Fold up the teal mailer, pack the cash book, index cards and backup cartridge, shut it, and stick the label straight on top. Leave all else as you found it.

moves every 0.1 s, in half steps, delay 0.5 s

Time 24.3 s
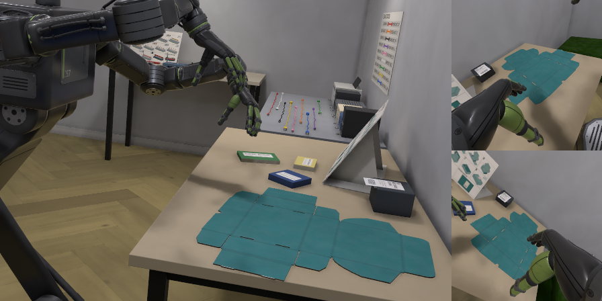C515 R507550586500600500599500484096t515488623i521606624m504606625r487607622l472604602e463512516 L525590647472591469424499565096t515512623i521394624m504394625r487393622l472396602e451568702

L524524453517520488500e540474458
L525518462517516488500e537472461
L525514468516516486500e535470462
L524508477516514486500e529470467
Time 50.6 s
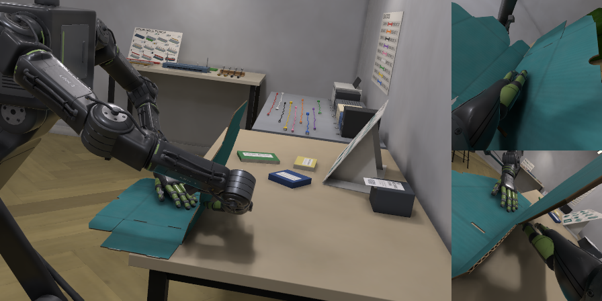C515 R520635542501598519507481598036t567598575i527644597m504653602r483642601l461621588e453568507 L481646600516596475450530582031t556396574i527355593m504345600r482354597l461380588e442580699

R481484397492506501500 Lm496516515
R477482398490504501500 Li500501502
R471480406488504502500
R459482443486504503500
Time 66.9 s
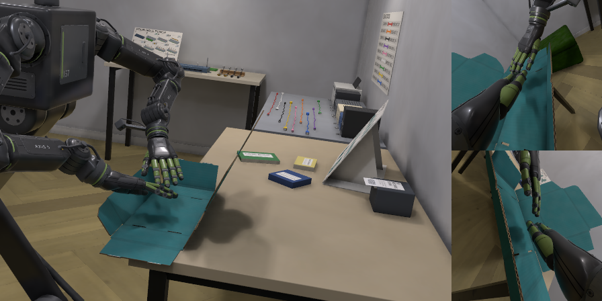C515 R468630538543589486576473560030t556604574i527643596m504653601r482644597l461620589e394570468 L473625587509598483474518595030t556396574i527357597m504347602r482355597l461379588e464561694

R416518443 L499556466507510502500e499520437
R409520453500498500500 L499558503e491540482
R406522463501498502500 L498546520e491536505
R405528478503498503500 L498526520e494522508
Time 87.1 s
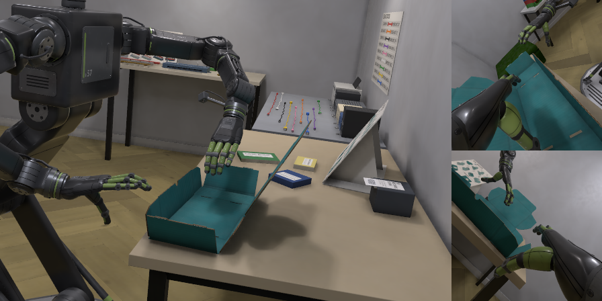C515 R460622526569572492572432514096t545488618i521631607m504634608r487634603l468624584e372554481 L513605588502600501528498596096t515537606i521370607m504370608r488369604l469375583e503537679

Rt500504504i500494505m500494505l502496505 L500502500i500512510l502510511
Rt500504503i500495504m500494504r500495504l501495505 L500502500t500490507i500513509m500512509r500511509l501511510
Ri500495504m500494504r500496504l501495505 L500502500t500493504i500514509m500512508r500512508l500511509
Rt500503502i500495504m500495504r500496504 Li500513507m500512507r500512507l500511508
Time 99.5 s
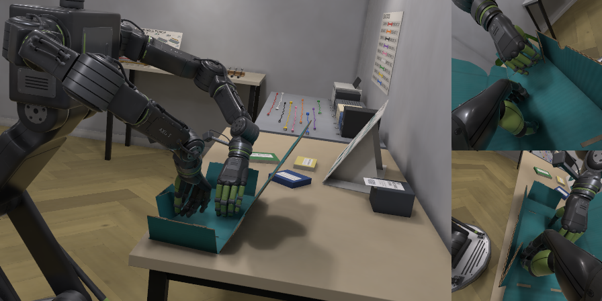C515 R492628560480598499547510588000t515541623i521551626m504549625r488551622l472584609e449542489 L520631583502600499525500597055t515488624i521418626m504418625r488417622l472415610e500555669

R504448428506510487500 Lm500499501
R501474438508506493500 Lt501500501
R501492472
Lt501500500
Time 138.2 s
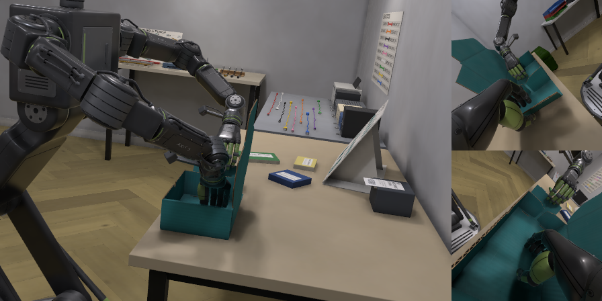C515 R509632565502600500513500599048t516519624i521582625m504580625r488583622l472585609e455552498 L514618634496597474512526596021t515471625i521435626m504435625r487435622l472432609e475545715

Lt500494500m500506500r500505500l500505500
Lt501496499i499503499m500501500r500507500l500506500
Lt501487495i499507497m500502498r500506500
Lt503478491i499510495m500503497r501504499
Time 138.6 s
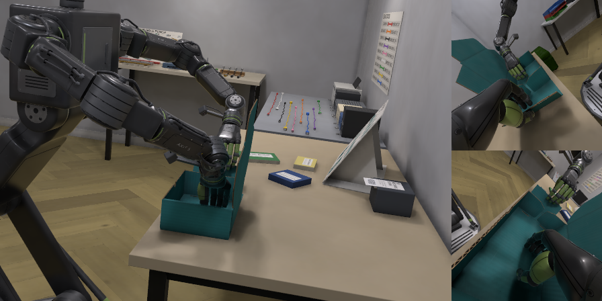C515 R509632565502600500513500599048t516519624i521582625m504580625r488583622l472585609e455552498 L514618634496597474512526596008t515465625i521442626m504442626r487441622l472440609e475545715

Lt503473488i499510495m500505497r501504498
L499498498i499509495m500503498r501504498
L497474486502500499500
L496442472504500499500t503475490
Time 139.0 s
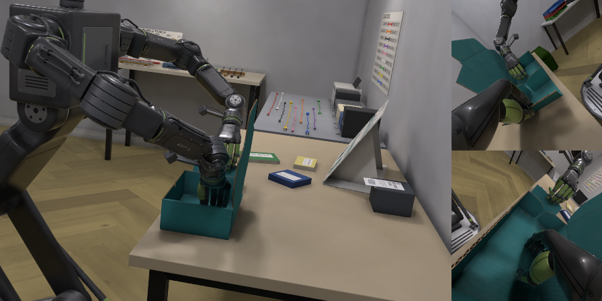C515 R509632565502600500513500599048t515519624i521582625m504580625r488583622l472585609e455552498 L514618634496597474512526596000t515462626i521447626m504446626r487447622l472447610e475545715

L495426455510500499500t503476490i499511495l500501499
L492428441516500498500e528458482
L492438429520498497500e544452463
L490450419522498496500
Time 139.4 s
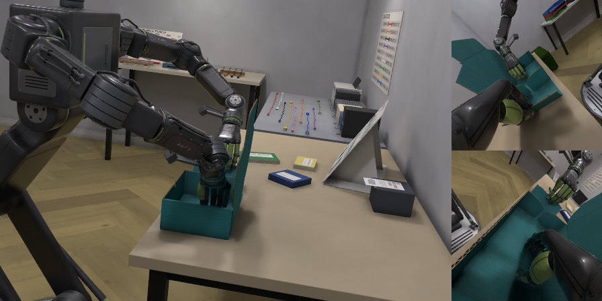C515 R509632565502600500513500599048t515519624i521582625m504580625r488583622l472585609e455552498 L514618634496597474512526596000t515461625i521449626m504448624r487449622l472449610e475545715

L488466413525498498500
L487478409525498498500
L491486433518498498500
Li500510496r501506497l502505498
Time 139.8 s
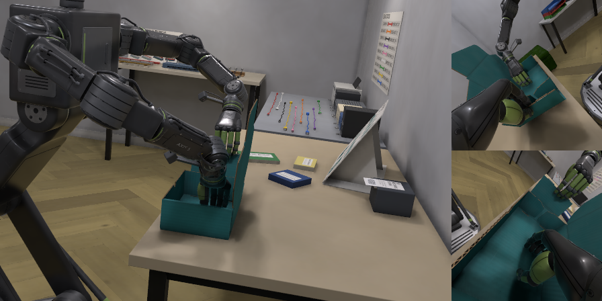C515 R509632565502600500513500599048t515518624i521582625m504580625r488583622l472585609e455552498 L513605626497598482514519597000t515460625i520448625m504447624r487448623l472448610e479538713

L501496496
hold
hold
hold
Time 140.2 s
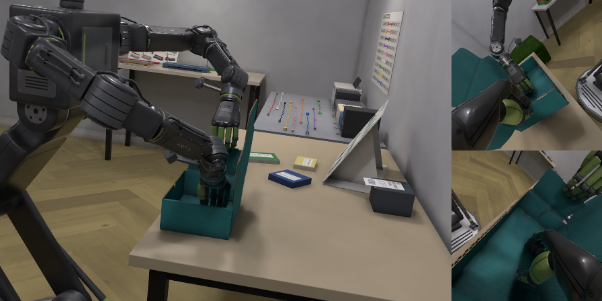C515 R509632565502600500513500599048t516519624i521582625m504580625r488583622l472585609e455552498 L511598609500600500514500599000t515461625i520448625m504447624r487448623l472446610e492529698

L502492512492498501500t502479491i500509496m501503499l501503499
L504488528484498502500t501490497i500504499m500501500r501502499l500502500e472512546
L506480547477496502500t500501500i500499500m500499500r500499500l500499500e458516561
L509472561475496502500t500503500i499497500m499497500r500497500l500498500
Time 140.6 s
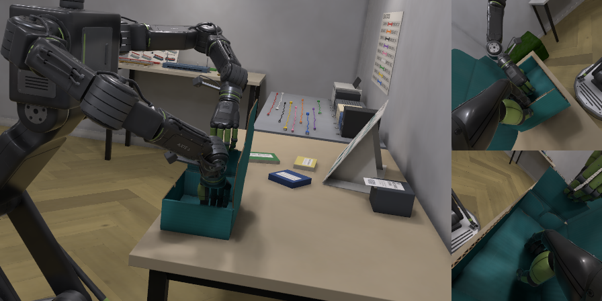C515 R509632565503600500513500599048t515518624i521582625m504580625r488583622l472585609e455552498 L510598606500600504514496599000t515461625i520448625m504447624r487448623l472446610e494527694

L508486578480498503500t500504500i499496500m500496500r500495500l500495500
L507512591486500503500t500512500i500486500m500487500r500484500l499484500
L510524594488500502500t500514500i501485500m500486501r501487499l500486500
L508530590491500503500r501492499
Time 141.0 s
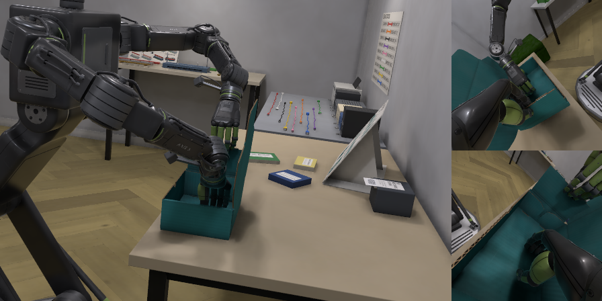C515 R509632565502600500513500599048t515518624i521582625m504580625r488583622l472585609e455552498 L511597608499600499514501599000t515461625i520448625m504447625r487447623l472447610e491529699

L508542584494500502500i501494500m500495501r500495499l500493499
L508554571496502501500
L503572539498502501500m501499500l500497500e501518497
L499582509r500499500e518522485
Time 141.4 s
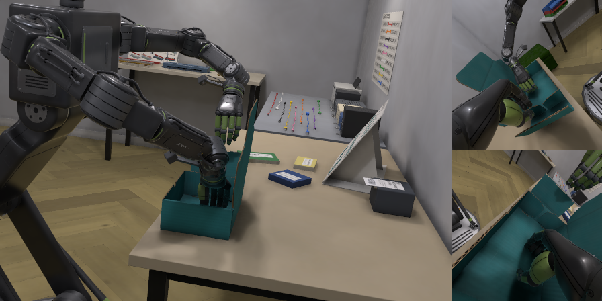C515 R509632565503600500513500599048t515518624i521582625m504580625r488583622l472585609e455552498 L513595624498598483513517598009t515466625i520442626m503441625r487441623l472441610e478534714

L499554496e515514488
L499518496
L499498498
hold
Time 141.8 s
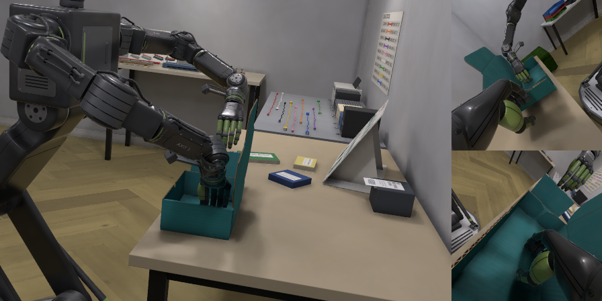C515 R509632565503600500513500599048t515518624i521582625m504580625r488583622l472585609e455552498 L515604642497597476513524596031t515477625i521430625m503431626r487430622l472428609e469538720

hold
hold
L494500466
L489498434500498500500
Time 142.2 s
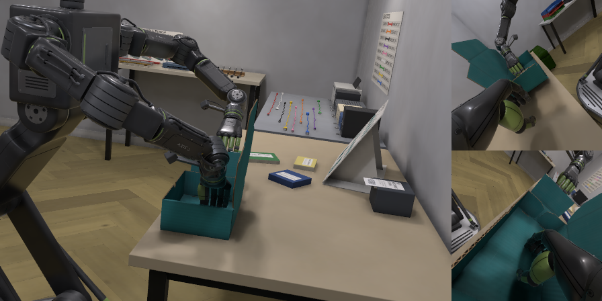C515 R509632565502600500513500599048t515518624i521582625m504580625r488583622l472585609e455552498 L515615644497597476513524596032t515477625i521430625m504430625r487430622l473427610e472541718

L490488423
L491478427
L490470429e529490475
L490468429e531488472
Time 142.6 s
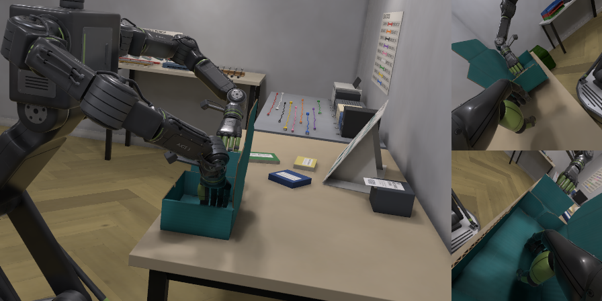C515 R509632565502600500513500599048t515518624i521582625m504580625r488583622l472585609e455552498 L515615643497597476513524596032t515477625i521430625m504430625r487430622l473427610e472541718

L489476426e535488467
L489488426498500501500
L489504434
L491520446500500500500
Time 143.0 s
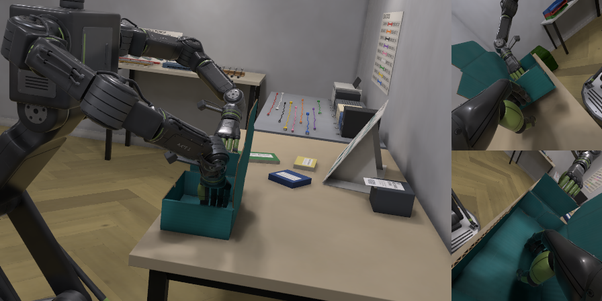C515 R509632565502600500513500599048t515518624i521582625m504580625r488583622l472585609e455552498 L513613627497597477512524596032t515477625i521430625m504430625r487430622l473427610e477542714

L494536470508500497500i500498500
L498540494514500497500
L499526503
L499512503504500499500
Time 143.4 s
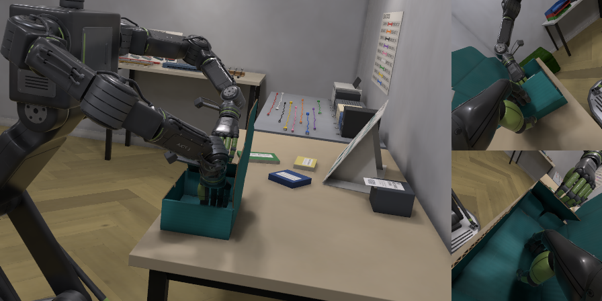C515 R509632565502600500513500599048t515518624i521582625m504580625r488583622l472585609e455552498 L511609612496597476512524596032t515477625i521431625m504430625r487430622l473427610e485540707

Lm499500501
L499510504
L499512503m499500502
L498522494506500500500e513492483
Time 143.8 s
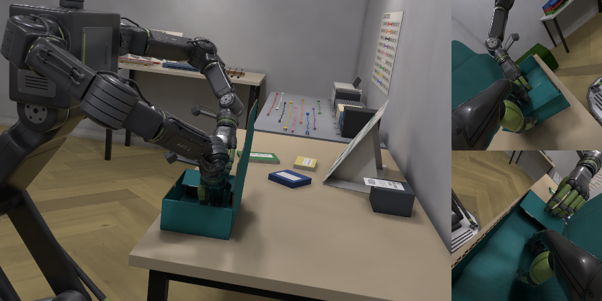C515 R509632565503600500513500599048t515518624i521582625m504580625r488583622l472585609e455552498 L510615607497598482512518597033t515477625i521430625m505430624r487430622l473427610e490541700

L499534490513500500500i500501500e521492469
L498556494521500499500m500500502e527492457
L498566501523500498500m500502501e529492450
L499540503516500498500e519496464
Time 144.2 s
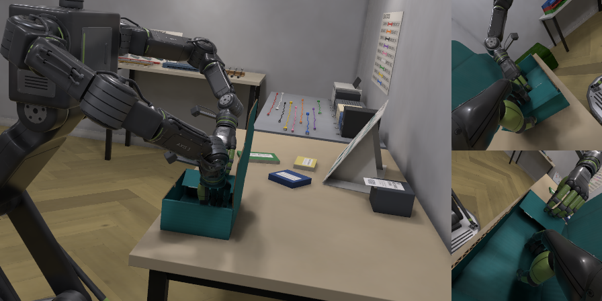C515 R509632565503600500513500599048t515518624i521582625m504580625r488583622l472585609e455552498 L510615607498598482513518597033t515477625i521429625m504429624r487430622l473427610e490541700

L501512502m500502500e506498487
hold
L499500503m501503499
Lt500494499i500501500m501505498l500504500
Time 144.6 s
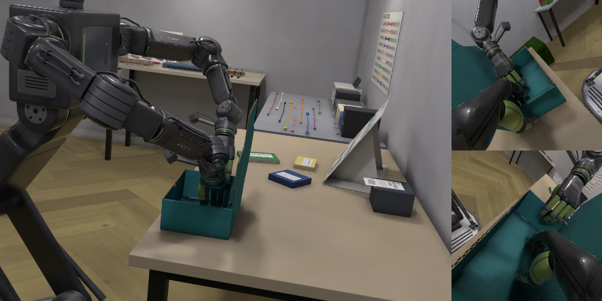C515 R509632565502600500513500599048t515518624i521582625m504580625r488583622l472585609e455552498 L510624606499600492513508599033t515477625i521429625m503428626r487429622l473427610e494540694

Lt500494500i500501500m500504499
L498500501i500501500m500503499l500505500
L498498501502500499500t500496500i500501500l500505500
Lt500496500i500501500l500506500
Lt500496500i500501500l500506500
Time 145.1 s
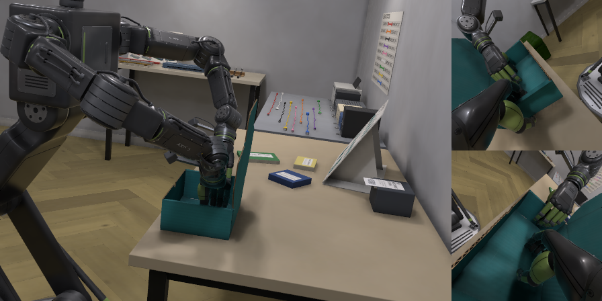C515 R509632565503600500513500599048t515518624i521582625m504580625r488583622l472585609e455552498 L510628606499600496513504599034t515477625i521429625m504428627r487429622l473427610e496539689

L498498501t500496500i500501500l500501500
L498496501503500501500t500496500
Lt501493498i500505499m500504498r500501500l500499499
Lt502479492i500513497m500509497r500503499
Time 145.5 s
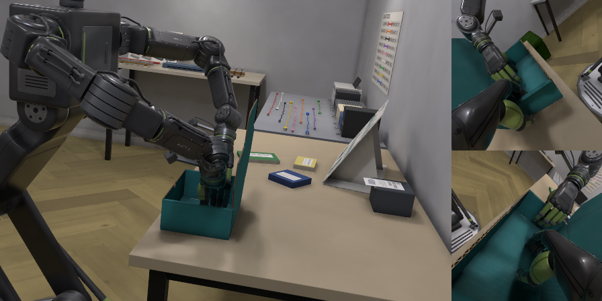C515 R509632565502600500513500599048t515518624i521582625m504580625r488583622l472585609e455552498 L510628606500600497513503599028t515471625i521429626m504429626r487429622l473433610e497539689

L498496501t504466483i499520494m500513495r500505499l500501499
Lt505464481i499522493m501514495r500506499l500503500
L499494498502500499500i499522493m501514495
Lr501505499l500503500
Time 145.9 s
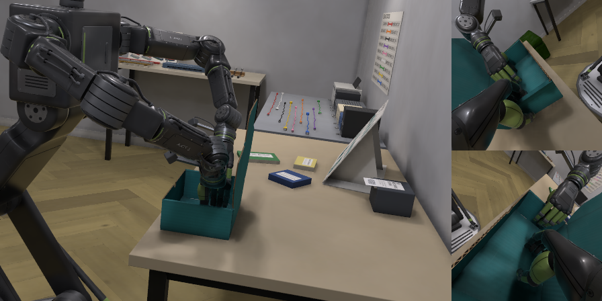C515 R509632565502600500513500599048t515518624i521582625m504580625r488583622l472585609e455552498 L510627606500600498513502599024t515468625i521429626m504429626r487429622l472434610e497538688

L498492494t505467482r501504499l500503499
Lt505468483m500508498r500503499l500501500
L499488492t504472485i500514495m500507498l500501500
L499488492501500497500t504471484r500502500
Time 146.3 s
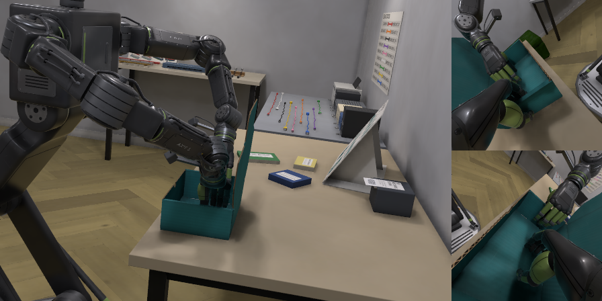C515 R509632565502600500513500599048t515518624i521582625m504580625r488583622l472585609e455552498 L510627606499600498513502599018t515464624i521431625m504431625r487431621l472434609e497538688

Lt504470484i499515495m500508497l500502500
Li499516494m500509496
hold
Lr500503500l501502500
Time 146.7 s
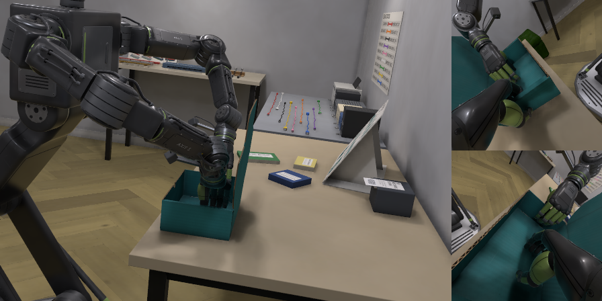C515 R509632565502600499513500599050t515515624i521580625m504580625r488583622l472585609e455552498 L510628607499600500513501599004t516457621i521439623m504438623r488437620l472438609e497537688

hold
L499498498500500500500
Lr500504499l500501500
hold
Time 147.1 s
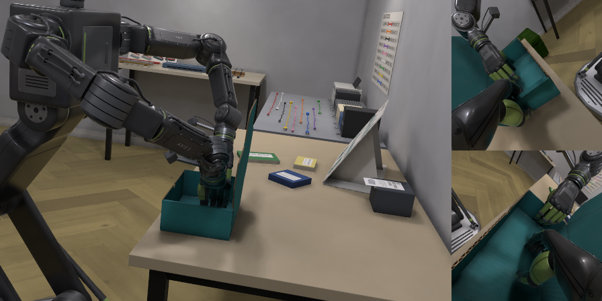C515 R509632565502600499513500599050t515515624i521580625m504580625r488583622l472585609e455552498 L510628607500600501513499599004t515458622i521439624m504439624r488438620l472438609e497536687

hold
L499498498500500500500
hold
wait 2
Lt503472485i499514495
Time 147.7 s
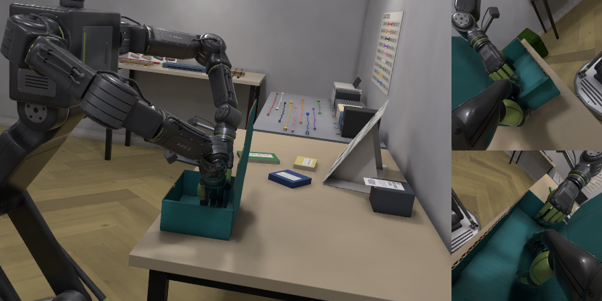C515 R509632565502600499513500599050t515515624i521580625m504580625r488583622l472585609e455552498 L510628607500600501513499599004t515458622i521439624m504439624r487439621l472439609e497537687

Lt501486494i500507498m501504499r500502499l500500499
Lt500501500i500499500m500499500r500499500l500499500
Lt500502500i500498500m500498500r500497500l500497500
Lt500504500i500496500m499496500r500495500l500495500
Lt500503500i500496500m500496500r500495500l500495500
Lt500503500m500497500r500498500
Lt500507500i500499500m500501500l500496500
Lt500508501i500501501m500501501
L499470496500498500500t500508501i500501501m500500501r500500501l500498500
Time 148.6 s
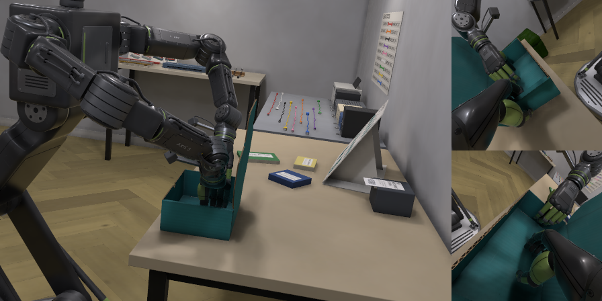C515 R509632565502600499513500599050t515515624i521580625m504580625r488583622l472585609e455552498 L510628607500600501513499599008t515460623i521438624m504437624r487438621l472438609e497537688

L499426492i500500501r500499501
L502412506494500500500t500503501
L505430526488500502500e468488560
L504468530488500502500e474506547
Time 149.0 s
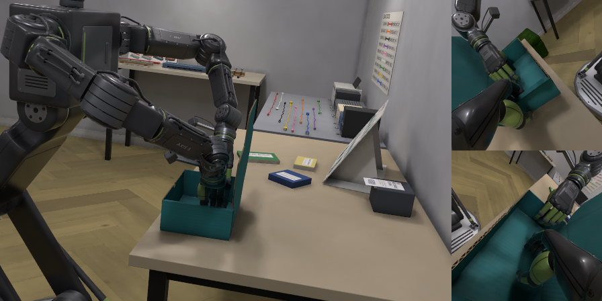C515 R509632565502600499513500599050t515515624i521580625m504580625r488583622l472585609e455552498 L510628607500600501513499599015t515464623i521434624m504434624r487434621l472433609e497537687

L501508515
L499522503
L499514498
Li500497501
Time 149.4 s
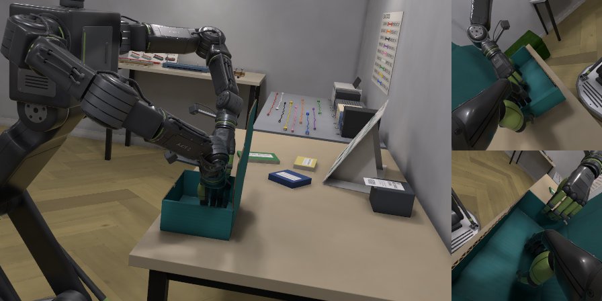C515 R509632565502600499513500599050t515516624i521580625m504580625r488583622l472585609e455552498 L510615607500600499513501599023t515472624i521434625m504434625r487433622l472430609e495531692

hold
Li500496501m501499501
R492510494t500495500i500503500m500503500r500501500 L500504506i500495501
R494470494t499486500i500513500m500513500r500510500l500509497 L503472520
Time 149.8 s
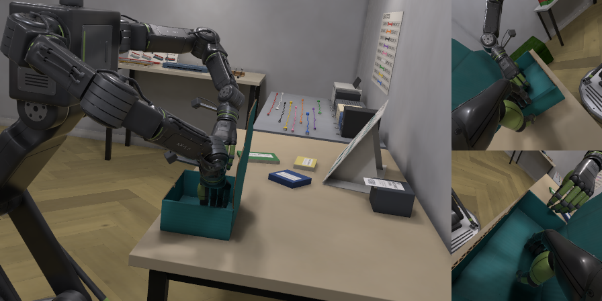C515 R509632565503600499513500599050t515515624i521580625m504580625r488583622l472585609e455551498 L511612610499600492513508599023t515473624i521436625m504434625r487433622l472431609e492532698

R493426492t498472497i500527496m500528497r500526496l500520492 L504440537i500496501m500499500
R493396486t500467493i500533492m500532494r500532493l500523489 L504434560502496499500i500501500e457472553
R482398474t501474492i500525492m500522495l501516492e479440465 L499452581502492499500m499500500e448480558
R478408455t501485494m500514495r500513495l500511493e467446461 L490470586503482501500
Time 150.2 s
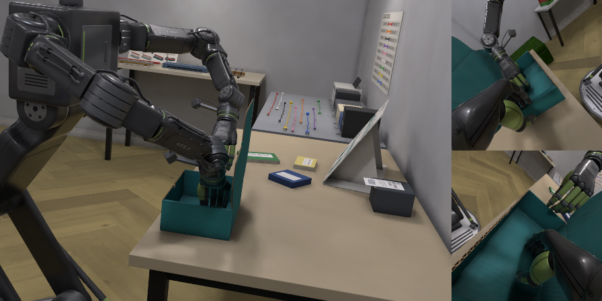C515 R509632565503600499513500599050t515516624i521580625m504580625r488583622l472585609e455551498 L511612610499600492513508599023t515473624i521436625m504434625r487433622l472431609e492532698

R478422438t500494497l500507494e456462458 L486482579504472501500
R478448419t500498498e447478457 L481494566505468502500e431514556
R481458416e451484464 L479496554504468501500
R482448449501496502500e466482476 L476500553504466501500
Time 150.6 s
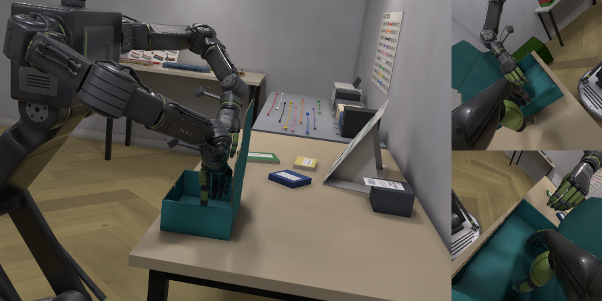C515 R508620563502600499513501599096t513490622i521605622m504605623r488606619l472603602e453544494 L512603618499600493512507599026t515473624i521431626m504433625r487433622l472430609e486528706

R487430494503494501500 L476498553504466501500
R494426538501494502500 L476500553504468501500
R502426565501494502500e534462524 L476498553504468501500
R502430578501492502500 L478500552504466501500
